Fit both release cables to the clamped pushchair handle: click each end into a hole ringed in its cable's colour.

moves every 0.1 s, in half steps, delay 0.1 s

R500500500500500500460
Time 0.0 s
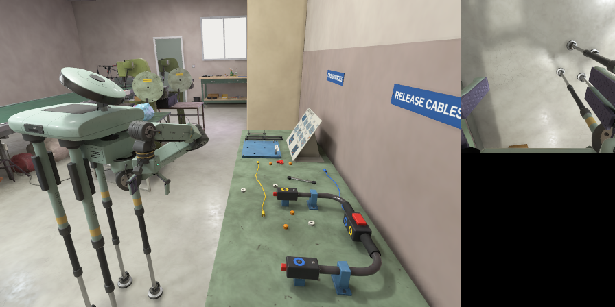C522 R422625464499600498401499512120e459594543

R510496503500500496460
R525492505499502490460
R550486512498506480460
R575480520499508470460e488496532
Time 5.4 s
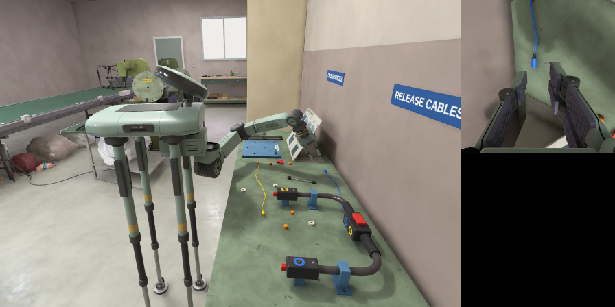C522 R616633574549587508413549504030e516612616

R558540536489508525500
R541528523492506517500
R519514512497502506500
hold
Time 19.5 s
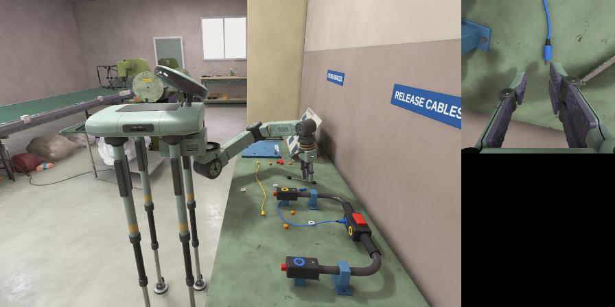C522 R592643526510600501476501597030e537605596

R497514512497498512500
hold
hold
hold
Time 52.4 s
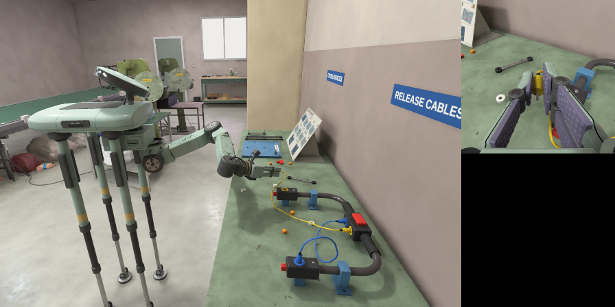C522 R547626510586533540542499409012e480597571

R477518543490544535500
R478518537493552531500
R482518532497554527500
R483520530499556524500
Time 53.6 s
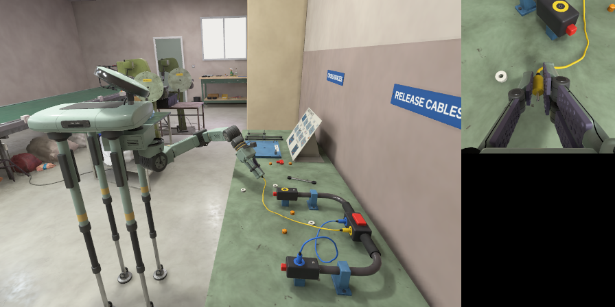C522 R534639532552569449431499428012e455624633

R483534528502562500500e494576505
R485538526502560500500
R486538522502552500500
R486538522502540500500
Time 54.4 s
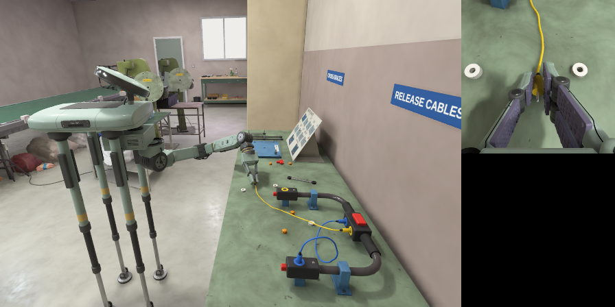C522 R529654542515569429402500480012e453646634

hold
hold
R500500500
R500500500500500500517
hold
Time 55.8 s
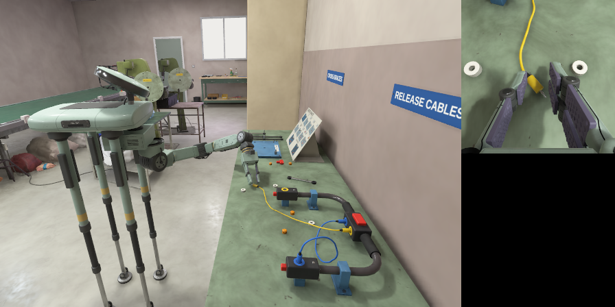C522 R528653542514571431402500480030e453644634

R500472502552500512500
R498478504562498515500
R499482506568498514500
R499488506566498513500
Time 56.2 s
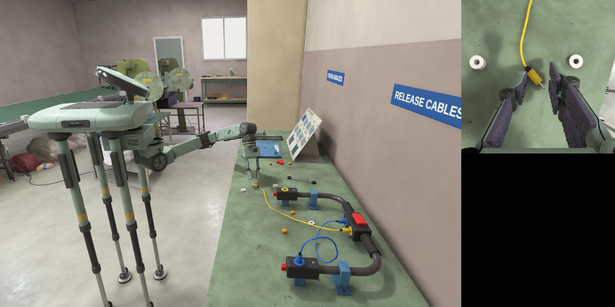C522 R528647543508591458402499479030e462622627

R499494506551498510500
R499498506539500508500
R498500504523500503500
R500502500508500501500
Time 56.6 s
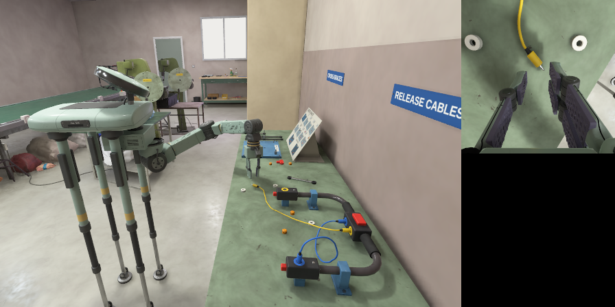C522 R528645544500600496402499478030e469605612

hold
R500500500
R500500500
R502502498500494500500
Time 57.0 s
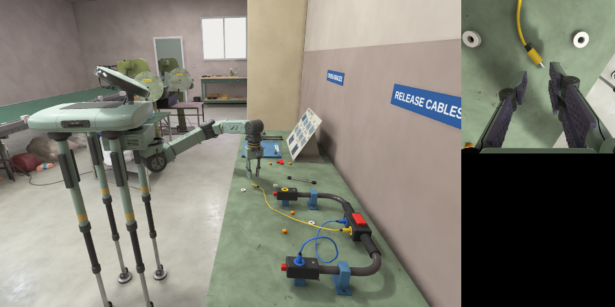C522 R528646544500600500402500478030e470604610

R505504493500484500500
R509504489500476500500
R511506487500468500500
R511510487500464500500
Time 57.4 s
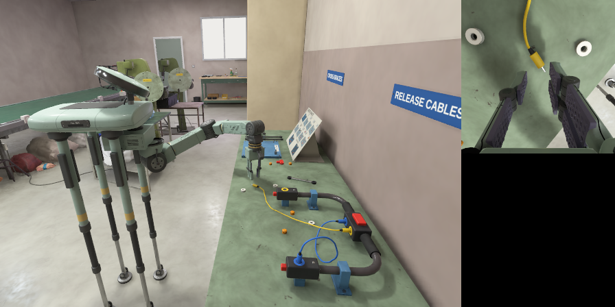C522 R529646543499600500406500465030e470603609

R509510487500466500500
R509512489500466498500
R509514491500464498500
R507516491500464500500
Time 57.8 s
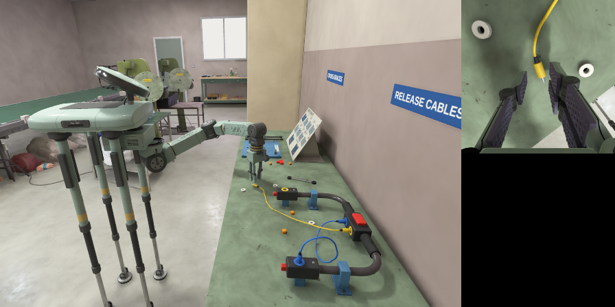C522 R531649540500600500418500442030e472603606

R505516491500466500500
R503522494500468500500
R504526496500474500500
R504532498500482500500
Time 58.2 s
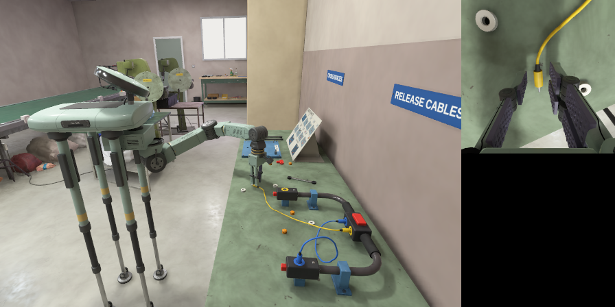C522 R532653539500600500435500424030e472603605

R502532498
R500518500
R500506500
hold
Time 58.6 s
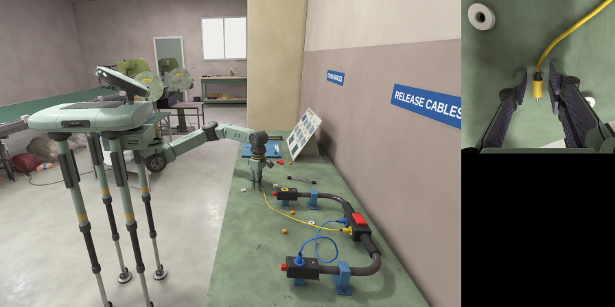C522 R533658538500600500439500420030e473606605

R500500500500500498470
R500500500
hold
hold
hold
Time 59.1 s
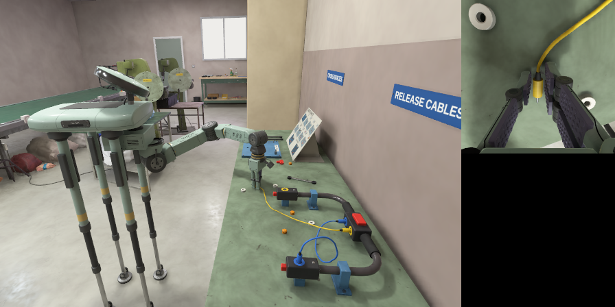C522 R533658538500600500439500420014e473605606

hold
hold
hold
hold
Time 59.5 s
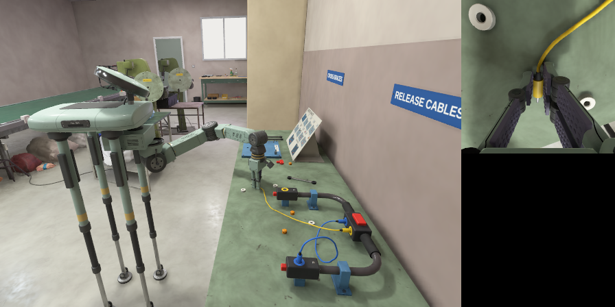C522 R533658538500600500439500420012e473605606

hold
R493490495
R484480486
R466472468
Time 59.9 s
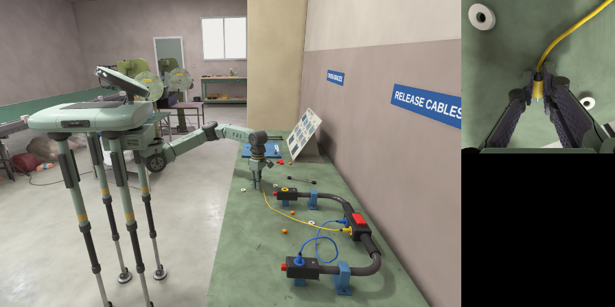C522 R532657538500600500439500420012e473605605

R446472452
R426478434500500502500
R410484420
R405488412
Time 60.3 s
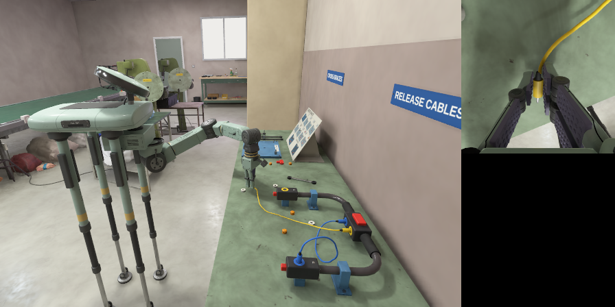C522 R522652528501600500439501420012e472601603

R408486414498500500500
R416470417498498498500e513492458
R433448427497494492500e515496456
R461422442496488480500e507486459
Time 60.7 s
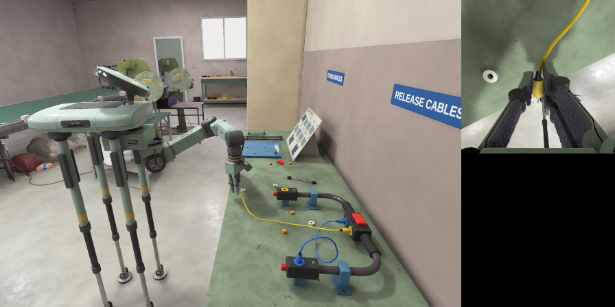C522 R502648510502600500440501420012e474597596

R489402457494482468500e494468468
R519392474493476455500e491466477
R543394489492470447500e483460488
R564400499491468439500e483464490
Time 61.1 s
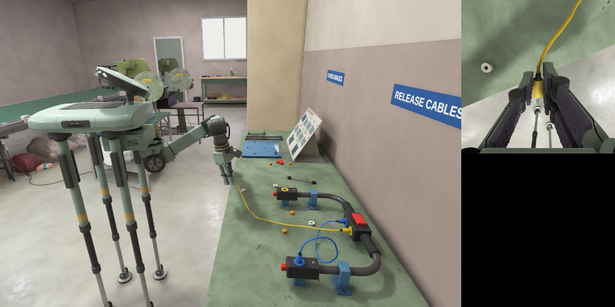C522 R499629500523597498451510413012e474592589

R579412503491466437500e490478487
R595432499491466437500e504498481
R606450498491466437500e509504475
R614478495491466437500e520522467
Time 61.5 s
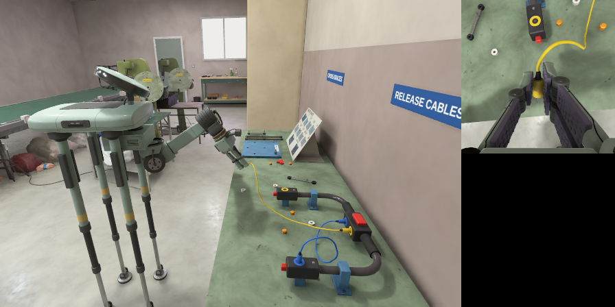C522 R515610500563578502481518404012e472587585

R614500491491466437500e524526461
R613526487493466436500e525528451
R605544488493468438500
R589556490493472442500
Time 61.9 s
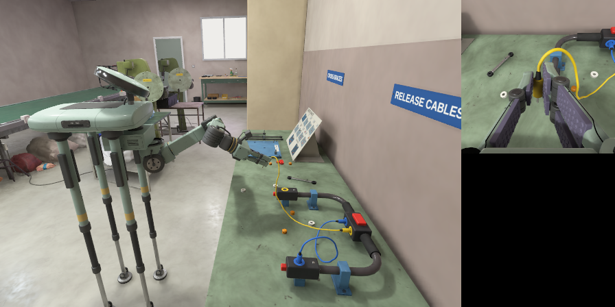C522 R538608498588544518514513402012e477591577

R574562492494476450500e519536437
R550556494496484466500
R530542497498490480500
R514526500499496490500
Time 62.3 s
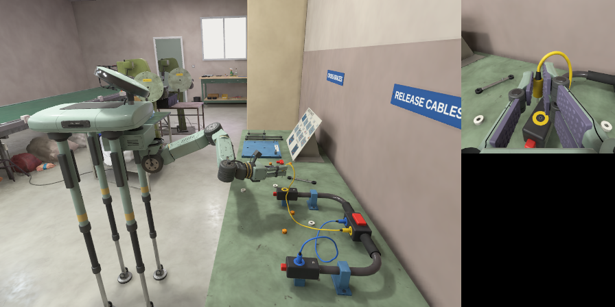C522 R554619496593513533533500406012e481599564

hold
hold
hold
hold
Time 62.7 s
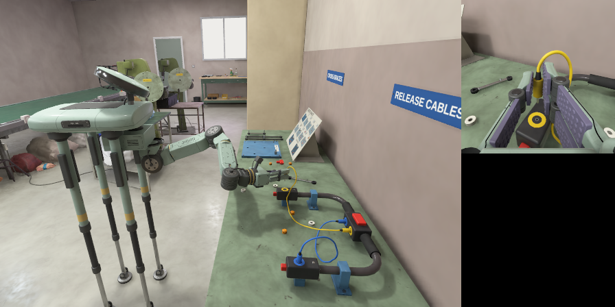C522 R555623496593509535535498406012e482601562

hold
R502500500
hold
R502502500
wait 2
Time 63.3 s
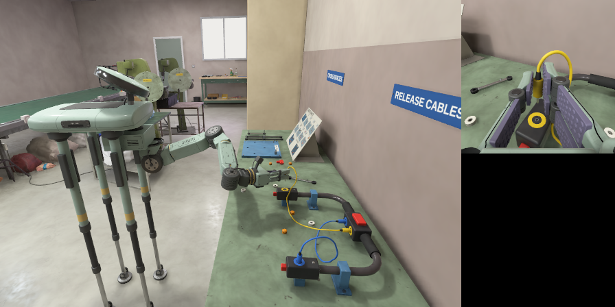C522 R556623496593509535535498406012e482601562

hold
R498522500503500492500
R496544500506498483500e504512481
R498544498506498485500e499504478
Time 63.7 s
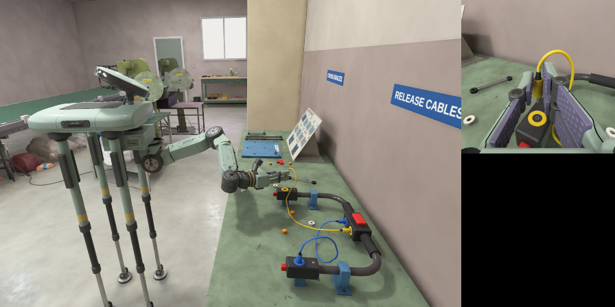C522 R556626496594505535535498406012e482602562

R498528498e498498486
R498518502e500500496
R500514502
R502512500
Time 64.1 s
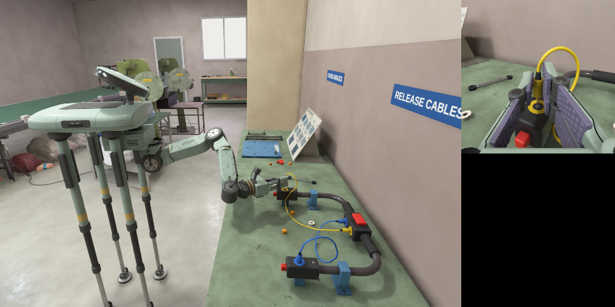C522 R555632496593500536536499407012e482603558

R500510498
R500510500
R500512500
R500518500e500500496
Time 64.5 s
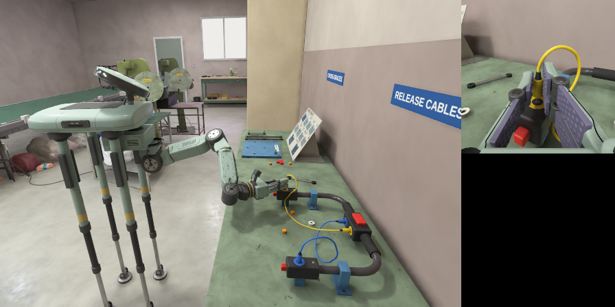C522 R555634496593500536536498407012e482604558

R500522500e497494494
R500524500e497494492
R500526500e498496496
Re500500496
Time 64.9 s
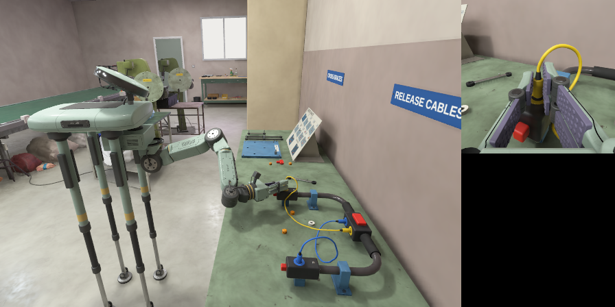C522 R555636496593498536536498407012e482603556

hold
hold
hold
R500506502
R500496500
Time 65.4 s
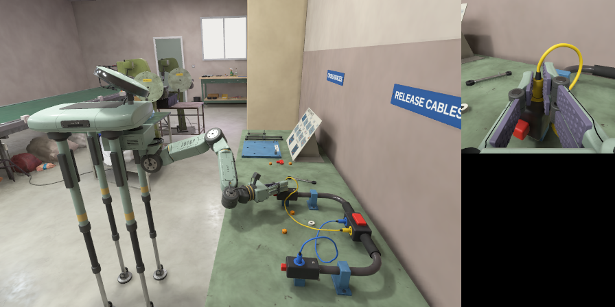C522 R555637496593498536536498407012e482603556

R500494500
hold
hold
R500500500
hold
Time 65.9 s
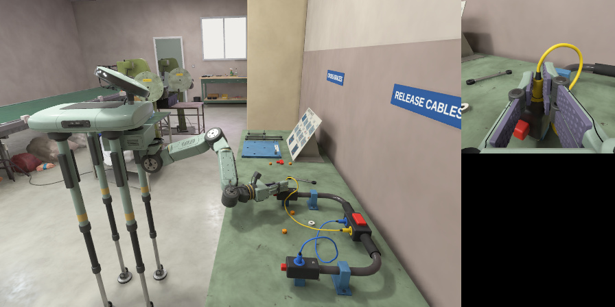C522 R555637496593500536536499407012e482602556

hold
hold
R500500500500500500523
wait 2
R500500500
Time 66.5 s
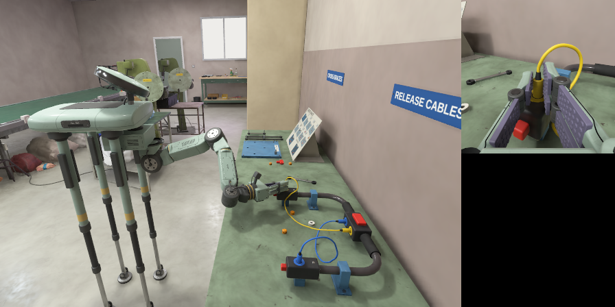C522 R555636496593500536536499407016e482602556

hold
hold
R494500499
R483498494
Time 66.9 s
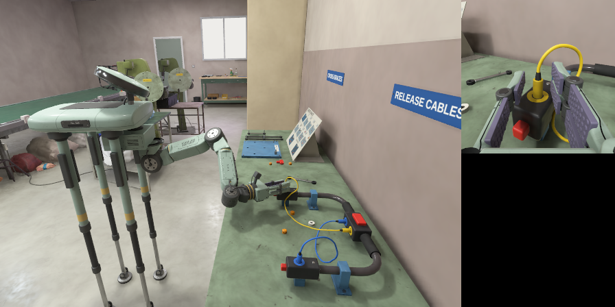C522 R555636496593500536536499407035e482602556

R471490489498502504500
R458478485497508512500
R452458483497514527500
R454436483495522543500e481450561
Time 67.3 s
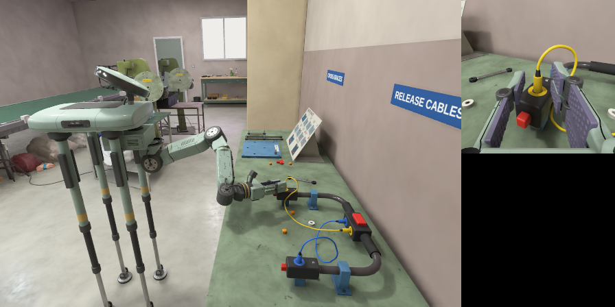C522 R550634494594504533533499406035e481600557

R456418485492530553500e487474584
R454412487490538557500e497502593
R454420489490540553500e505526578
R459440493490536539500e506532554
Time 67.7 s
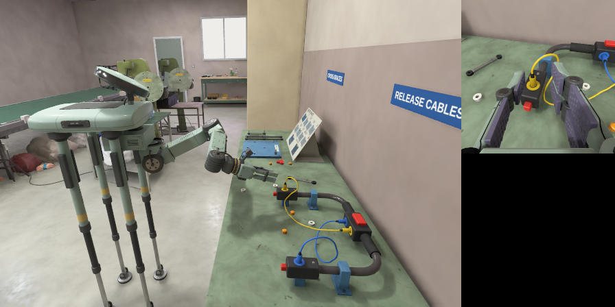C522 R539619490591539513513503401035e478594573

R471466497493526525500e504522532
R486486500497512512500
hold
R500500500500500500500
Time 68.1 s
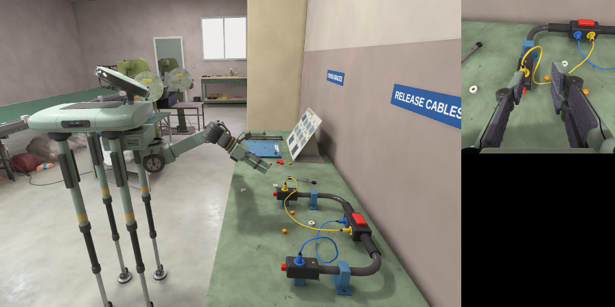C522 R533610490582557493493498400035e479598581

R502500500
hold
hold
hold
